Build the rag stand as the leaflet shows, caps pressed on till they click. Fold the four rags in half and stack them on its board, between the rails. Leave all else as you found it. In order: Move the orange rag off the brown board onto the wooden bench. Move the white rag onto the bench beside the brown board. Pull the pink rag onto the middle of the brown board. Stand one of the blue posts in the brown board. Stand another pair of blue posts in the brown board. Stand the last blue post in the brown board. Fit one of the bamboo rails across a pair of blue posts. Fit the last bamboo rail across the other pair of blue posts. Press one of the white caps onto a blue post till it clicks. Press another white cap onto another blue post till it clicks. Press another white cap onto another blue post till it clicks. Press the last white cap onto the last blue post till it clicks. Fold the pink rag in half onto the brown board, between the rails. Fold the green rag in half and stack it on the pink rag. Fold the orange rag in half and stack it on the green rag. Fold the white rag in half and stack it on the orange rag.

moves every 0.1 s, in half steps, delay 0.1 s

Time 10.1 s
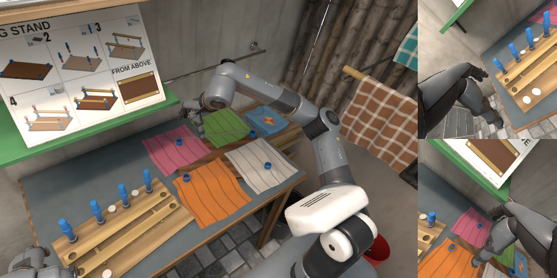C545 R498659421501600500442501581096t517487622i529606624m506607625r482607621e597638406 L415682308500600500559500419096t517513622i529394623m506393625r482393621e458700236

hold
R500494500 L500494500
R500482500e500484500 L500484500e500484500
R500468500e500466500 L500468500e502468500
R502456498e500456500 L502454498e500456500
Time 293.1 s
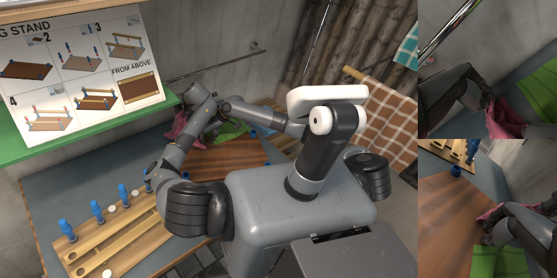C545 R515724467500600502402501482010t516533624i525560625m506561625r486560621e604660419 L487700487495600506554507416000t508468622i523461620m506453625r487452621e476676380

R504540492
Rt509503499
hold
Ri500505501
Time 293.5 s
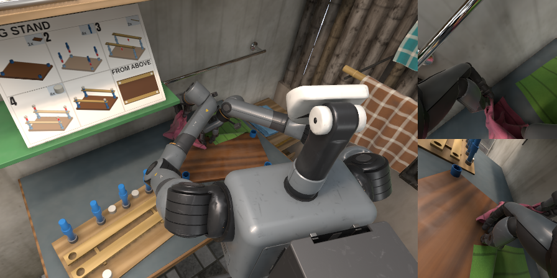C545 R515724467500600502402501482010t516533624i525560625m506561625r486560621e604661419 L487700487495600506554507416000t508468622i523461620m506453625r487452621e476676380

L503484512
L503478510
L503476510
L505476512
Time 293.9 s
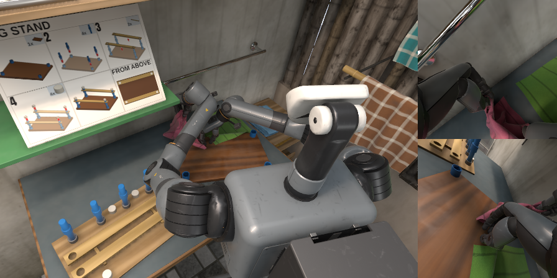C545 R515725467500600501402501482010t518533623i525560624m506561625r486560621e604661419 L487699487495600506554507416000t508468622i523461620m506453625r487452621e476675380

L505476512
hold
Rt506504500 L505482514
Rt505504500
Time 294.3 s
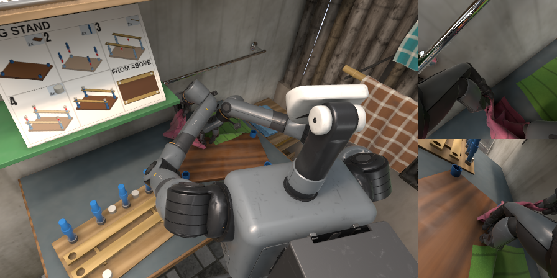C545 R515725467500600501402501482010t519533623i525560624m506561625r486560621e604661419 L487698487495600505554507416000t508468622i523461620m506453625r487452621e476675380

hold
Rt504503500
hold
hold
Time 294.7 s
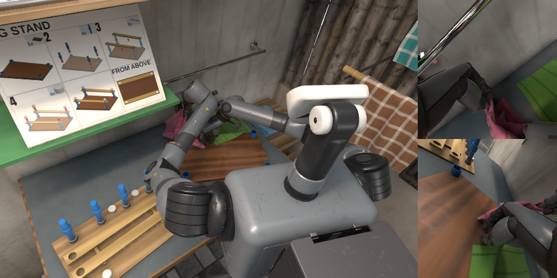C545 R515725467501600502402501482010t519534624i525560625m506561625r486560621e604660419 L487697487495600506554507416000t508468622i523461620m506453625r487452621e476675381

Rt503502500 L503482514
L505478514
Rt503501500 L505478514
Rt502501500 L503486510
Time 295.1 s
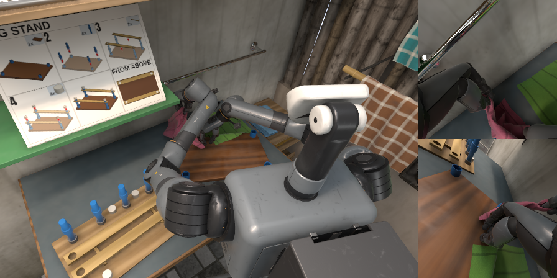C545 R515725467501600502402501482010t519534624i525561625m506561625r486560621e604660419 L487696488495600506554508416000t508468622i523461620m506452625r487452621e476674381

L501486510
hold
Rt501500500
hold
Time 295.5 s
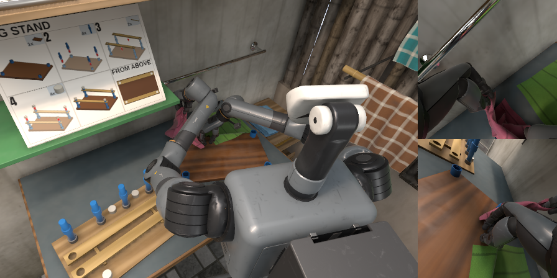C545 R515725467501600501402501482010t519534624i525560625m506561625r486560621e604660419 L487695488495600506554508416000t508468622i523461620m506452625r487452621e476674381

hold
Rt500501500
Rt500501500
hold
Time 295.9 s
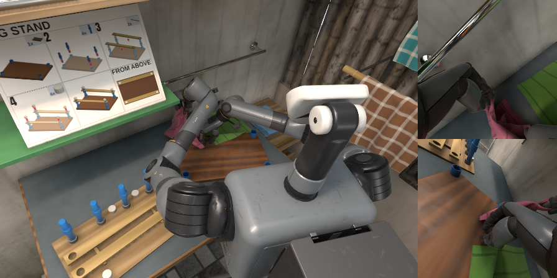C545 R515725467501600501402501482010t518534624i525560625m506561625r486560621e604660419 L487695488495600506554508416000t508468622i523461620m506452625r487452621e476674381

Rt499500500 L503488510
L503486512
L503482512
L503478512
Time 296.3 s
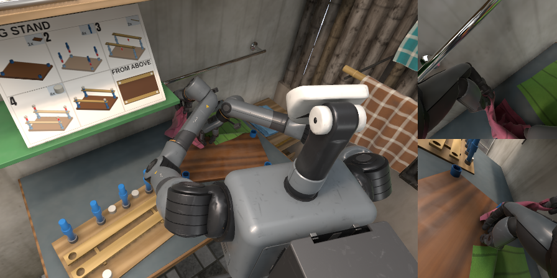C545 R515725467501600501402501482011t517533624i525560624m506561625r486560621e605661419 L487695488495600506554507416000t508468622i523461620m506452625r487452621e476674382

L505478514
Rt500501500 L505480514
hold
hold
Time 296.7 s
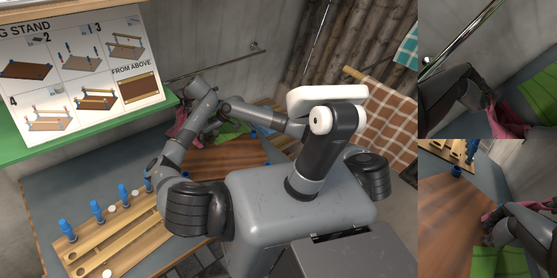C545 R515725467501600501402501482011t516533623i525560624m506561625r486560621e605661419 L487694488495600506554507416000t508468622i523461620m506452625r487452621e476673382

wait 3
Rt501501500
hold
hold
Rt502502501 L503482512
L503478514
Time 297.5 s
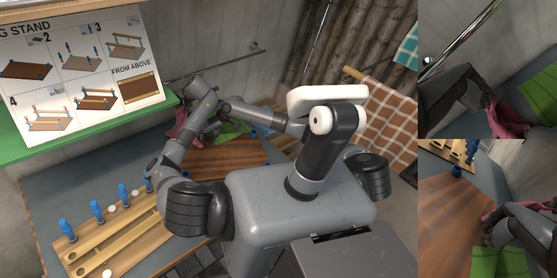C545 R515725467501600501402501482011t516533623i525560625m506560625r486560621e605661419 L488693488495600506554507416000t508468622i523461620m506452625r487452621e476673382

Ri500505502 L503476514
Rt502501500 L503480514
hold
hold
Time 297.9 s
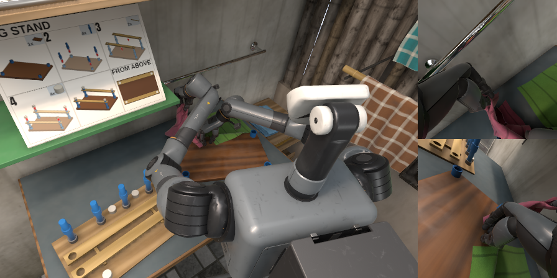C545 R515724467501600501402501482010t516534624i525560625m506560625r486560621e605660419 L488691488495600506554508416000t508468622i523461620m506452625r487452621e476672383

hold
L503488510
hold
Rt503502500
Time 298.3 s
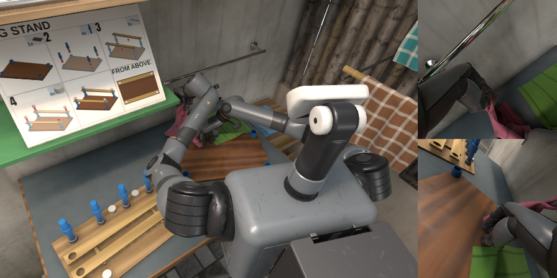C545 R515724467500600501402501482011t516533624i525559625m506560625r486560621e605661419 L488691488495600506554508416000t508468622i523461620m506452625r487452621e477672383

hold
hold
Ri501506501
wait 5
Rt504501500
hold
hold
L503486512
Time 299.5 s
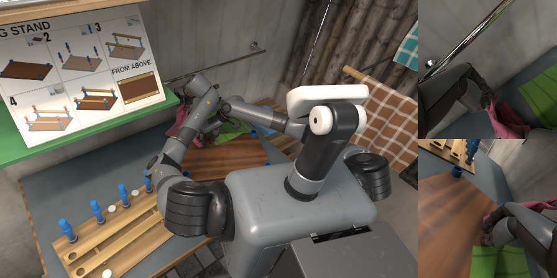C545 R515725467501600501402501482011t516533624i525560625m506560625r486560621e605660419 L488691489495600506554508416000t509468622i523461620m506452625r487452621e477672383

Rt504501500 L503482514
L503480514
L505480514
hold
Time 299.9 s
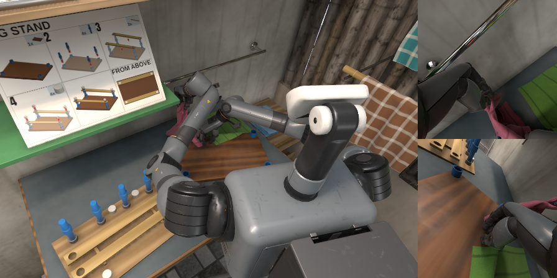C545 R515725467501600501402501482011t516533624i525560624m506560625r486560621e605661419 L488690489495600506554507416000t509468622i523461620m506452625r487452621e477672384

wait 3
Rt505501500
hold
Rt505502500 L503486512
L503482512
L505480514
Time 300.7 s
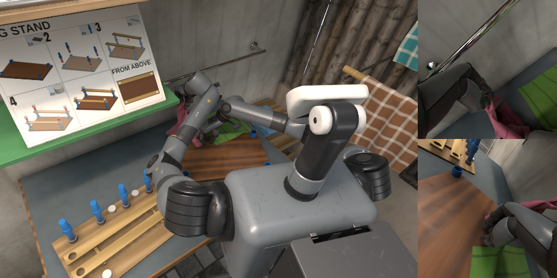C545 R515725467501600501402501482011t516533623i525560624m506560625r486560621e604661419 L488689489495600506554508416000t509468622i523461620m506452625r487452621e477671384

L501490512
L501488512
Ri500504502
hold
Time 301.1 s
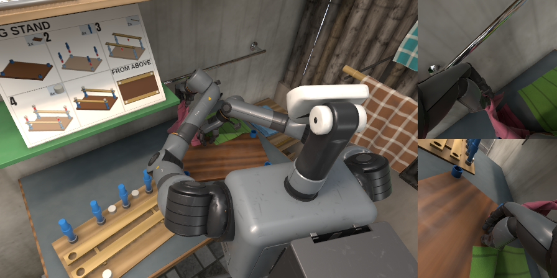C545 R515725467500600501402501482011t516533623i525560624m506560625r486560621e605661419 L489687490495600506554508416000t509467622i523461620m506452625r487452621e478670385

hold
Rt506503500
hold
Ri501506501
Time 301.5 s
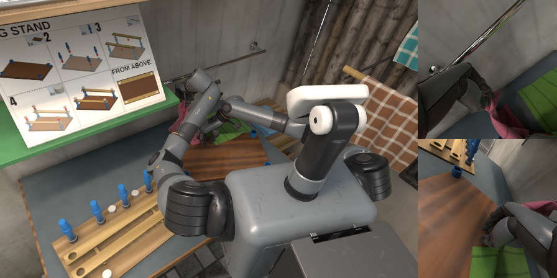C545 R515724467500600501402500482011t516533624i525559625m506560625r486560621e604661419 L489687490495600506554508416000t509467622i523461620m506452625r487452621e478670385

hold
Rt506503500
Rt506503500 L501492508
L501488510
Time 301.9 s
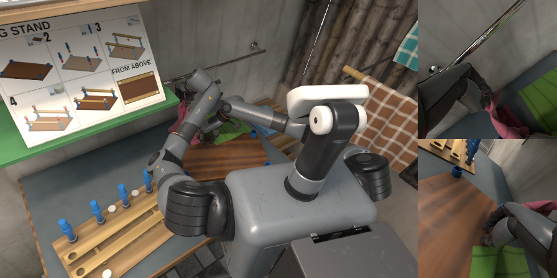C545 R515725467500600501402501482011t516533624i525560625m506560625r486560621e604661419 L489687490495600506554508416000t509467622i523461620m506452625r487452621e478670385

L503486512
L503484512
L503484512
hold
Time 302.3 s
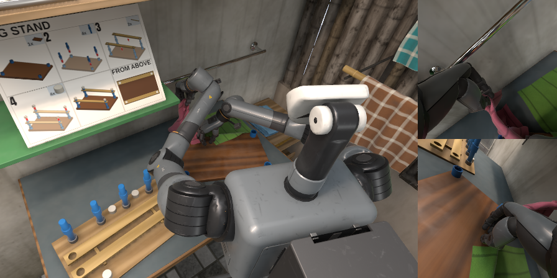C545 R515725467501600501402501482011t516534624i525561625m506560625r486560621e604661419 L489686491495600506554508416000t509467622i523461620m506452625r487452621e478669386

hold
hold
Ri500504502
hold
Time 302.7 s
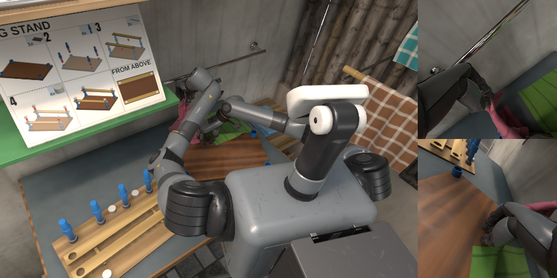C545 R515725467501600501402501482011t516534624i525561625m506560625r486560621e604660419 L489686491495600506554508416000t509467622i523461620m506452625r487452621e478669386

hold
hold
Rt507503500 L503486510
L503482512
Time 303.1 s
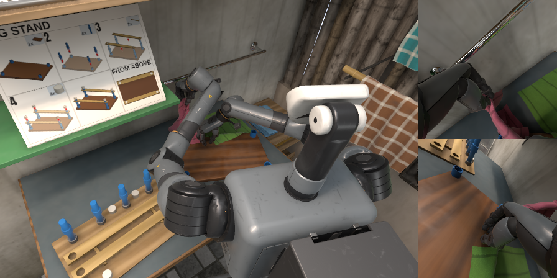C545 R515724467500600501402501482011t516533624i525559625m506560625r486560621e604661419 L489686491495600506554508416000t509467622i523461620m506452625r487452621e478669386

Ri501506501 L503480514
L503482512
R504540494 L503488510
L503490510
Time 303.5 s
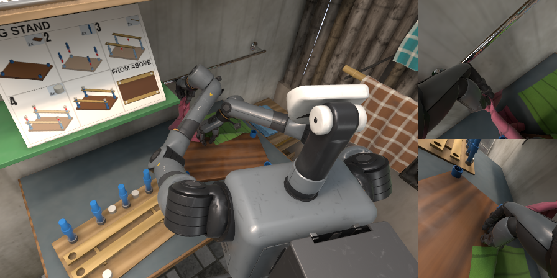C545 R515724467500600501402501482010t517534624i525560625m506560625r486560621e604660419 L490684492495600506554508416000t509467622i523461620m506452625r487452621e479668387

hold
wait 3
L503486510
Rt507501500 L505482512
L505482514
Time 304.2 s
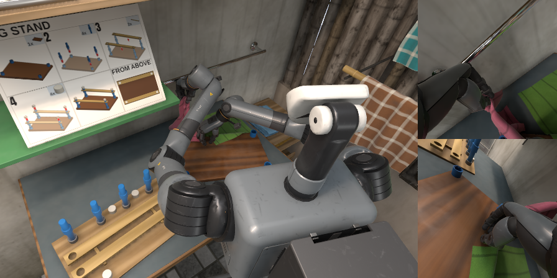C545 R515724467501600501402501482010t517534624i525560625m506560625r486560621e604660419 L490684492495600506554508416000t509467622i523461620m506452625r487452621e479668387

L503490510
Ri500504501 L498502508
Rt507501500 L496504506
hold
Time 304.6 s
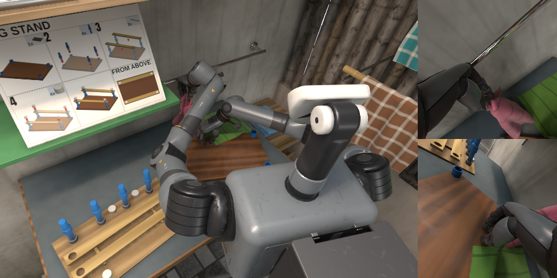C545 R515725467500600501402500482010t517534624i525561625m506560625r486560621e604661419 L491680493495600507554508416000t509467622i523461621m506452625r487452621e480666389

Rt507501500
hold
hold
Rt507501500i500503501
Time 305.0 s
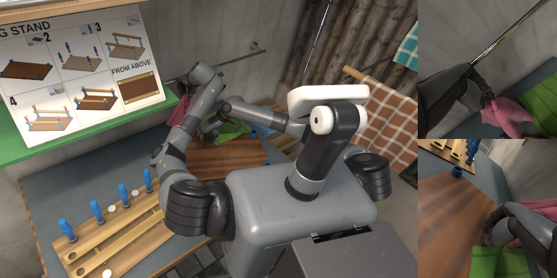C545 R515725467500600501402501482011t517534624i525561625m506560625r486560621e604661419 L491680493495600507554508416000t509467622i523461621m506452625r487452621e480666389

hold
Rt507501500
Rt507501500
hold
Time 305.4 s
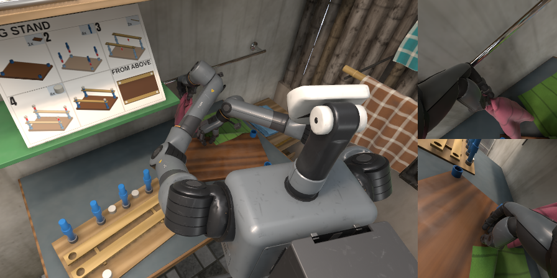C545 R515725467500600501402501482011t517533623i525560625m506560625r486560621e604661419 L491680493495600507554508416000t509467622i523461621m506452625r487452621e480666389

hold
hold
hold
hold
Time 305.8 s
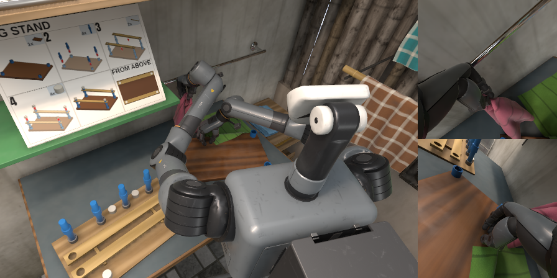C545 R515725467500600501402500482011t517533623i525560625m506560625r486560621e604661419 L491680493495600507554508416000t509467622i523461621m506452625r487452621e480666389

hold
hold
Rt508502500
hold
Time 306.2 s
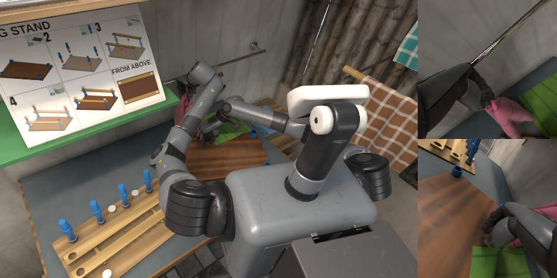C545 R515725467500600501402500482011t517533623i525560625m506560625r486560621e604661419 L491680493495600507554508416000t509467622i523461621m506452625r487452621e480666389

hold
hold
hold
hold
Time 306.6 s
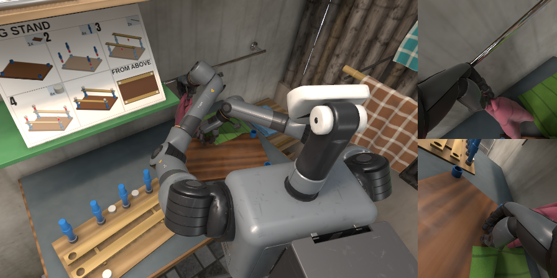C545 R515725467500600501402500481011t517533623i525560625m506560625r486560621e604661419 L491680493495600507554508416000t509467622i523461621m506452625r487452621e480666389

Rt508503501
hold
hold
hold
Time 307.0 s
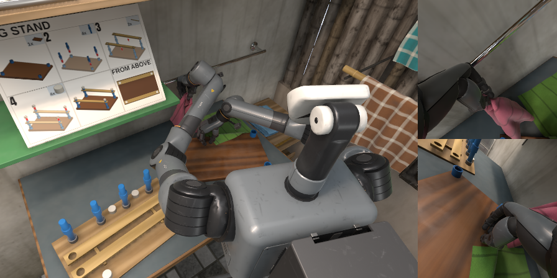C545 R515724467500600501402501482010t517534624i525561625m506560625r486560621e604660419 L491680493495600507554508416000t509467622i523461621m506452625r487452621e480666389

Ri500502501
hold
Rt508501500
R498504504498500500500t508500500
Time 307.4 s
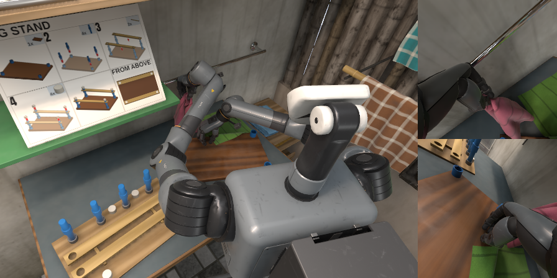C545 R515724467501600502402501482010t517534624i525561625m506560625r486560621e604660419 L491680493495600507554508416000t509467622i523461621m506452625r487452621e480666389

R502506500
R502506494t501500499
R504492492498502500500t494499500i500500499
R502480496t493499500
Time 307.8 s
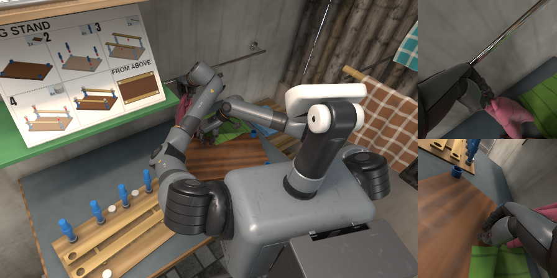C545 R515724466501600501402501481010t524534624i525562625m506560625r486560621e605661419 L491681494495600507554509416000t509467622i523461621m506452625r487452621e480666388

R500480502t495499500
Ri500499500
R500500500
hold
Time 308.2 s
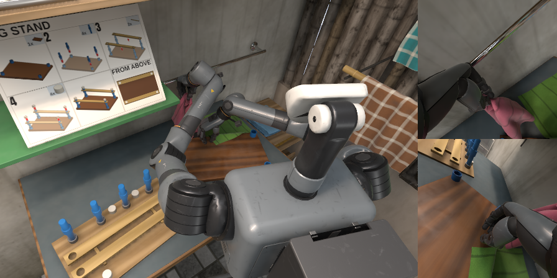C545 R515721466501600500402501482011t517534624i525561624m506560625r486560621e606660419 L491681494495600507554508416000t509467622i523461621m506452625r487452621e480666389

hold
hold
hold
hold
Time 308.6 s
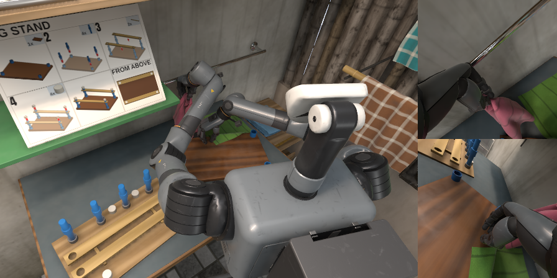C545 R515721466501600500402501482011t517533624i525560625m506560625r486560621e607660419 L491681494495600507554509416000t509467622i523461621m506452625r487452621e480666389

hold
hold
hold
hold
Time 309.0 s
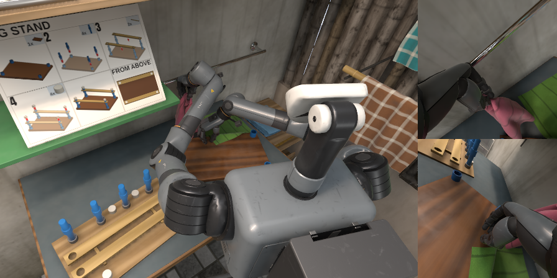C545 R515721466501600500402501482011t517533624i525560625m506560625r486560621e607660419 L491681494495600507554509416000t509467622i523461621m506452625r487452621e480666389

hold
hold
hold
hold
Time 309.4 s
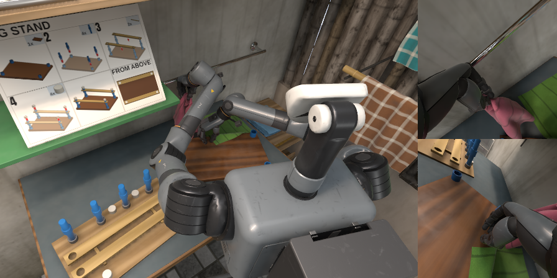C545 R515721466501600500402501482011t517533624i525560625m506560625r486560621e607660419 L491681494495600507554509416000t509467622i523461621m506452625r487452621e480666389

hold
hold
R514492501500504500500
R530482502500510500500
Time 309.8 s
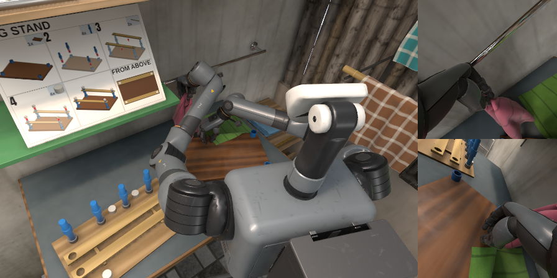C545 R516721466501600500402501482011t517533624i525560625m506560625r486560621e607660419 L491681494495600507554509416000t509467622i523461621m506452625r487452621e480666389

R548470503502516500500
R560462502500518502500
R568462500500520502500
R572468501500520500500e579482485
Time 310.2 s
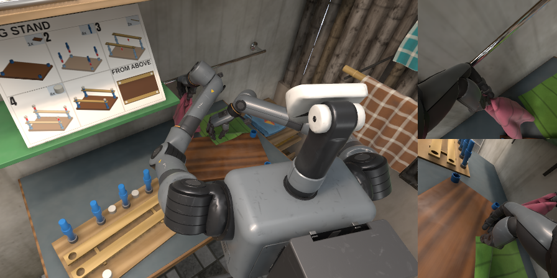C545 R527714466500600500400500494011t517533624i525560625m506560625r486560621e619659418 L491681494495600507554509416000t509467622i523461621m506452625r487452621e480666388

R574474501498518500500e573480483
R574478501498516500500e567482478
R574480501500516500500
R574480501500516500500
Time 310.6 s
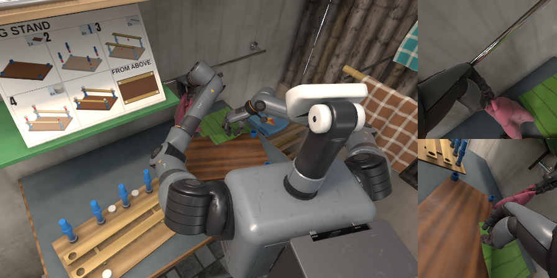C545 R543708466500600501400500508011t517533624i525560625m506560625r486560621e636655414 L491681494495600507554509416000t509467622i523461621m506452625r487452621e480666389

R574482499498516500500
R576480501498516500500
R576480501498516500500
R574482501500516498500
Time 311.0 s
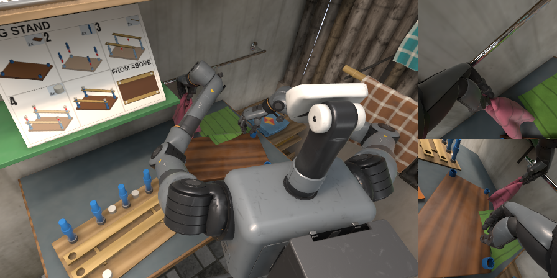C545 R560704466499600500402499521011t517533624i525560625m506560625r486560621e650651407 L491681494495600507554509416000t509467622i523461621m506452625r487452621e480666388

R568484500500514498500
R558484500498512500500
R542488501498510500500
R528492500500506500500e517480485
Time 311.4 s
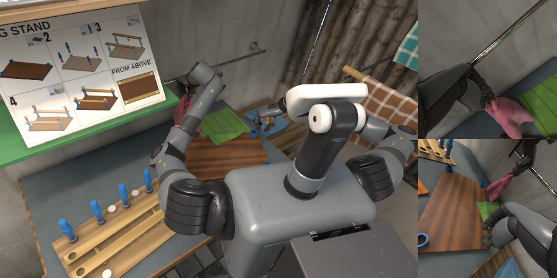C545 R574700466500600500405500531011t517533624i525560625m506560625r486560621e660645399 L491681494495600507554509416000t509467622i523461621m506452625r487452621e480666389

R514498501e508482495
R504500500e502496498
Re500502500
hold
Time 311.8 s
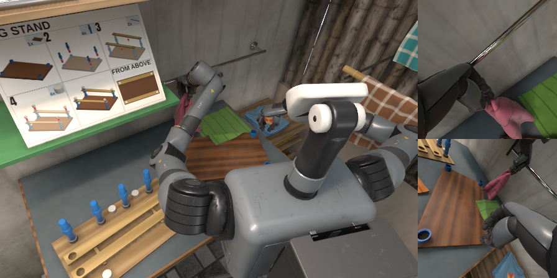C545 R576699466500600501405500532011t517533624i525560625m506560625r486560621e662642397 L491681494495600507554509416000t509467622i523461621m506452625r487452621e480666388

hold
hold
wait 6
L508498493498500498500
L521494481496500498500
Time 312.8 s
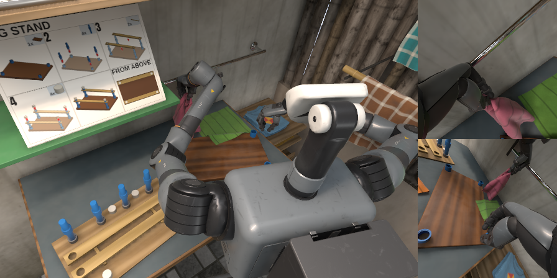C545 R576699466500600500405500532011t517533624i525560625m506560625r486560621e662642397 L491681494495600507554509416000t509467622i523461621m506452625r487452621e480666388

L536488470494500496500
L547484461494500496500
L551484457494500496500
L553488457494500498500
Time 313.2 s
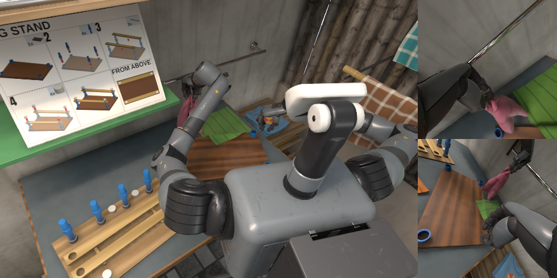C545 R576699466500600500405500532011t517533624i525560625m506560625r486560621e662642397 L498679488498600504554505416000t509467622i523461621m506452625r487452621e481668388

L553490461494502498500e510506499
L555492461494504498500e498498500
L557496461496506498500e498502498
L556500463498506498500e506508496
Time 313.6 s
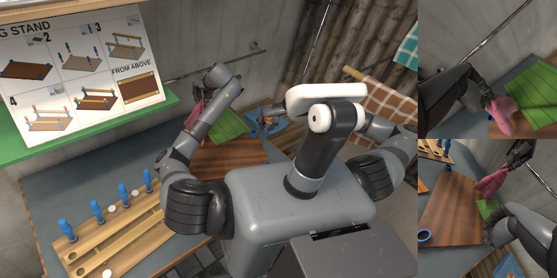C545 R576699466500600500405500532011t517533624i525560625m506560625r486560621e662642397 L509676479500600501553501415000t509467622i523461621m506452625r487452621e483670387

L558504464498508500500e500504498
L558506466498510500500
L558506466498510500500e508504499
L558506466498510500500e504498500
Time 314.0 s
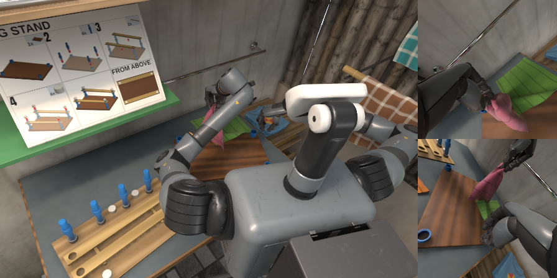C545 R576699466500600500405500532011t517533624i525560625m506560625r486560621e662642397 L522677471500600500548500412000t509467622i523461621m506452625r487452621e483671386

L558504466500510500500e498494504
L558506466500510498500e504498504
L556512465500510498500e500496504
L550520465498510500500e498498500
